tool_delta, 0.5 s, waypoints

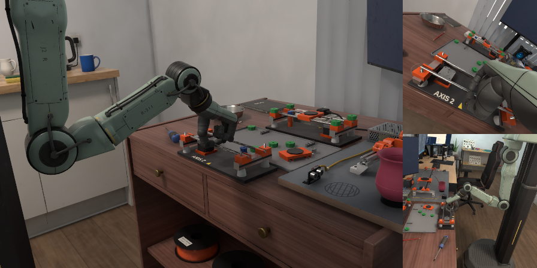R 17 356 1012, -8 99 12, 82 0 57, 0, tips 22 45 128, 25 67 131, 8 53 76, -13 50 68. Base. Camera 412, -2 30 96, 100 6 0

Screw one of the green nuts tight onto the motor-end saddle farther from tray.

R500500500500500500503t500495500i499505500m500500505r500499504 B500500500
